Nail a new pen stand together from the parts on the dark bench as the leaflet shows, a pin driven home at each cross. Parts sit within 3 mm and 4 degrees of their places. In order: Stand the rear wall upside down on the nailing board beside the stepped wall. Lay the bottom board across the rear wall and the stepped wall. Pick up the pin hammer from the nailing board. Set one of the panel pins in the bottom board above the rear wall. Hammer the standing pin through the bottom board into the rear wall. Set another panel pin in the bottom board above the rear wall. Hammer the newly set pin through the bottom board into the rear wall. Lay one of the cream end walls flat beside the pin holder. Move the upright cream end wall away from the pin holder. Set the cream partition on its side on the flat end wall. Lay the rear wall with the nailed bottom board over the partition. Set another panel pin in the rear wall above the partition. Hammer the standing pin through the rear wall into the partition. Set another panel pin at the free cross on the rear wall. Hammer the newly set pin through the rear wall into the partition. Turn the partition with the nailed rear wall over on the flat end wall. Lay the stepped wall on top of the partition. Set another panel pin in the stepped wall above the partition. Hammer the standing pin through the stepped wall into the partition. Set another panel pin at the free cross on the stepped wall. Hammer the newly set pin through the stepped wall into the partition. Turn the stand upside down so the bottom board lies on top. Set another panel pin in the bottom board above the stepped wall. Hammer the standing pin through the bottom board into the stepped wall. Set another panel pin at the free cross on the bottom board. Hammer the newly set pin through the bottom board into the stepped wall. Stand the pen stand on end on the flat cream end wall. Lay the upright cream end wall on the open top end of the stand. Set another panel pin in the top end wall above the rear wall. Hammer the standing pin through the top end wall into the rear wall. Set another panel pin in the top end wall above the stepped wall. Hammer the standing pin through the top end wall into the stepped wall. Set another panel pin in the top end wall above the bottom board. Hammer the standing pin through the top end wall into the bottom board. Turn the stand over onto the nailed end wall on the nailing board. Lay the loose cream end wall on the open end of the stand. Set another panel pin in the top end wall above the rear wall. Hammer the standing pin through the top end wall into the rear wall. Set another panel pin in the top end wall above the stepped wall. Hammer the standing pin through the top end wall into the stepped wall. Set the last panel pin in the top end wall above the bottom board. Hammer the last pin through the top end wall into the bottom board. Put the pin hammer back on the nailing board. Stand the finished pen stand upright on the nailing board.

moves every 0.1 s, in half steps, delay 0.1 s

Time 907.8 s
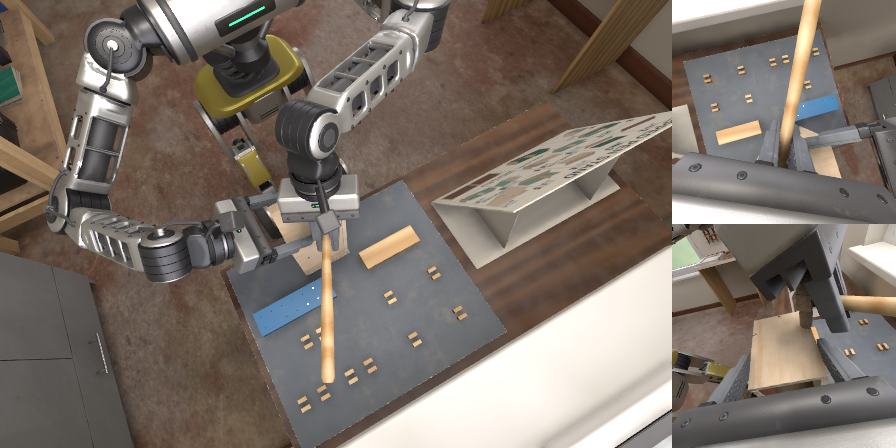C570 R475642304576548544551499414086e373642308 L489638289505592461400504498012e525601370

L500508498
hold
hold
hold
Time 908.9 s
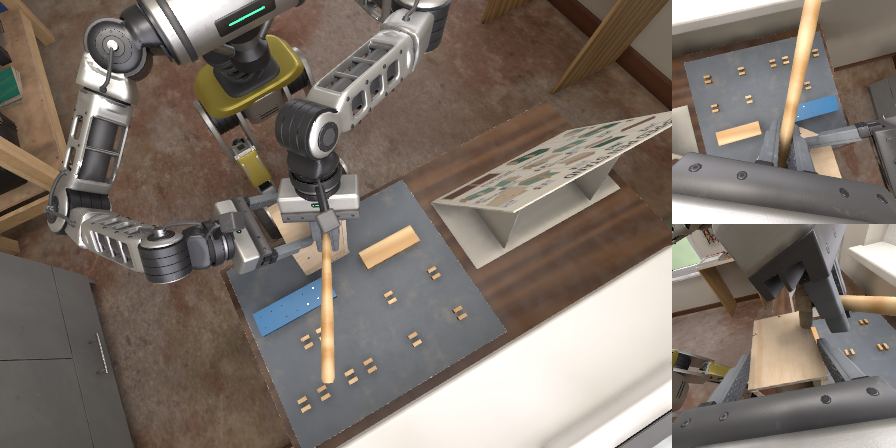C570 R475642304575548544551499414086e373642308 L489638289505592460400504498012e525601370

hold
hold
hold
hold
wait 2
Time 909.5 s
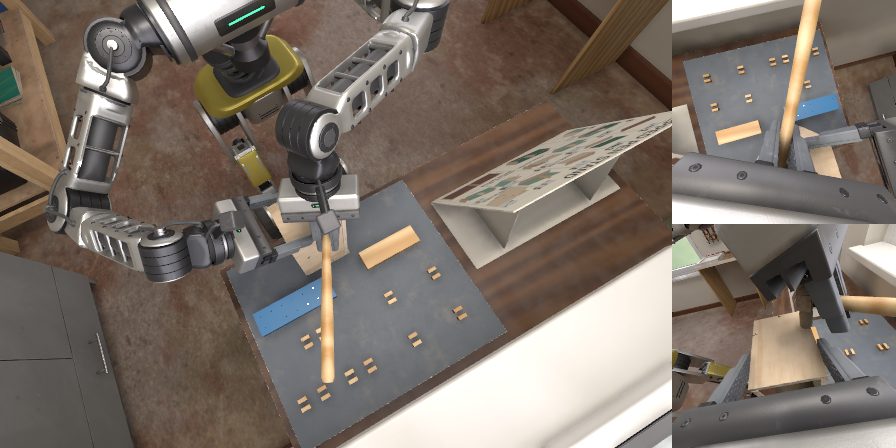C570 R475642304576548544551499414086e373642308 L489638289504592461400504498012e525601370

hold
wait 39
L505538493
L503526493
L501518494
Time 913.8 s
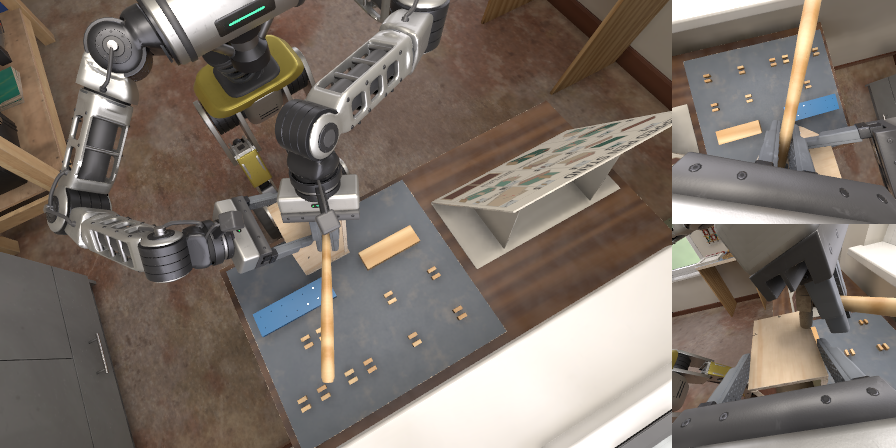C570 R475642304576548544551499414086e373642308 L489638289505592461400504498012e525601370

L501512496
L500510498
hold
hold
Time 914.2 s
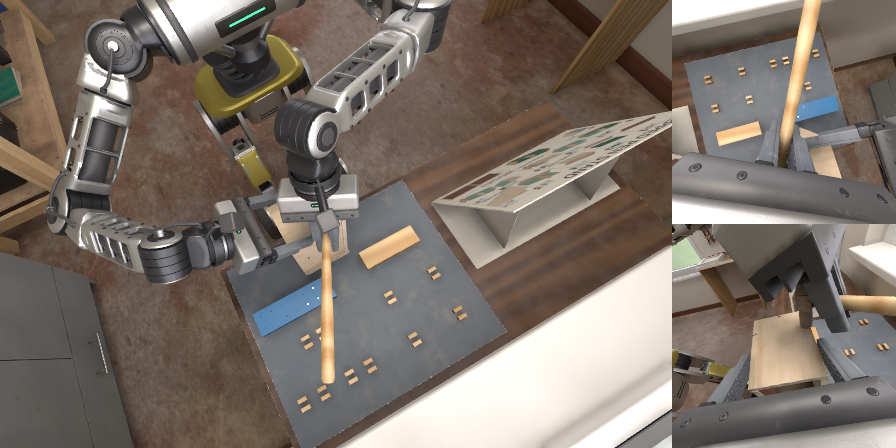C570 R475642304576548544551500414086e373642308 L489638289505591460400505498012e525601370

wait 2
L502514498
L502520498
L503528495
L503538495
L505546495
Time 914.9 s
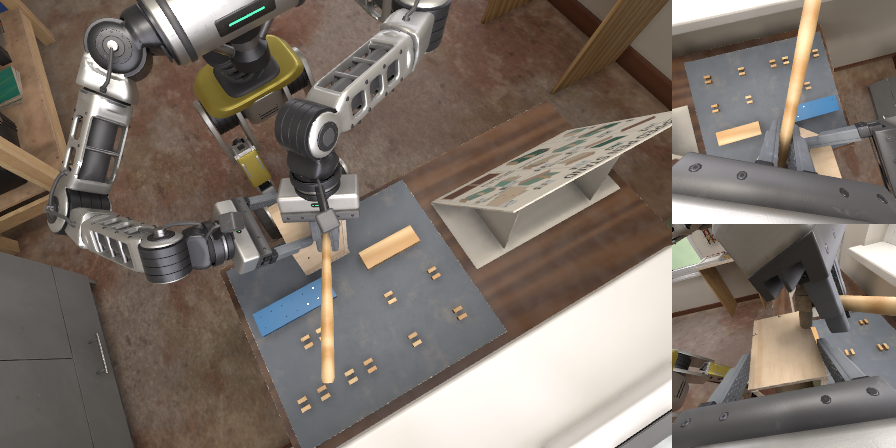C570 R475642304575548544551500414086e373642308 L489638289505592460400504498012e525601370

L505552493
hold
L505552493
hold
hold
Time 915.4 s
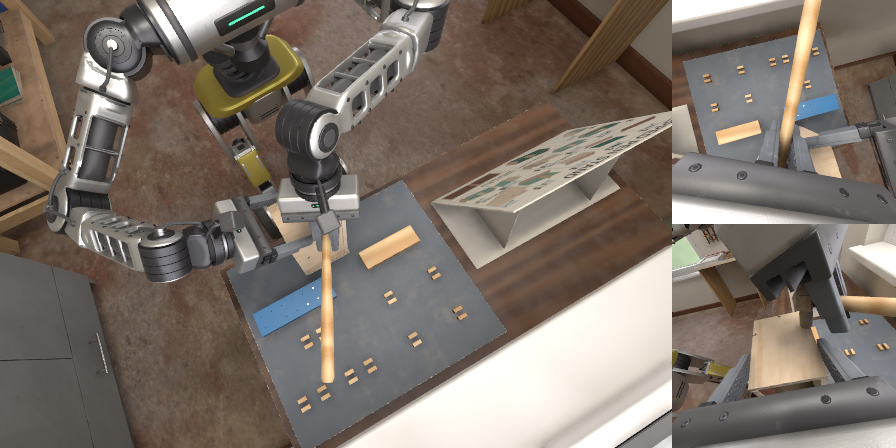C570 R475642304576548544551499414086e373642308 L489638289504592461400504498012e525601370

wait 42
L505540493
L503528493
L501518494
L501512496
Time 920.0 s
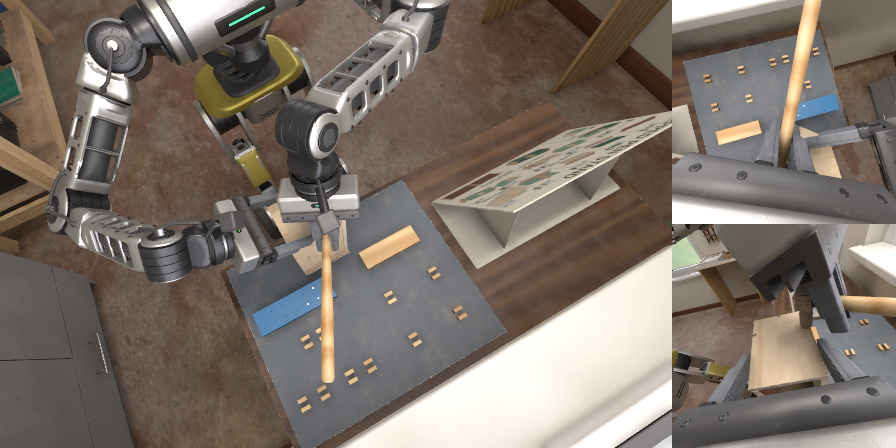C570 R475642304576548544551499414086e373642308 L489638289505592461400504498012e525601370

hold
L500512498
L500512498
hold
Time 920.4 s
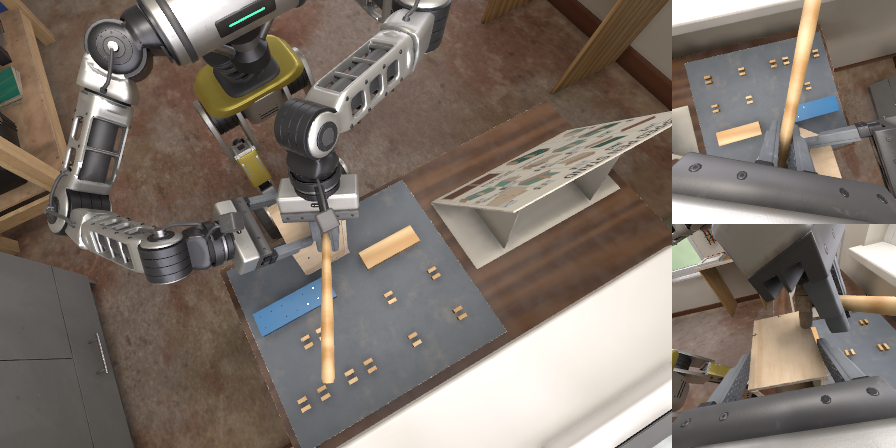C570 R475642304576548545551500414086e373642308 L489638289505591460400505498012e525601370

hold
L500498498
L500480498
L500458498
L500444500
L500450500
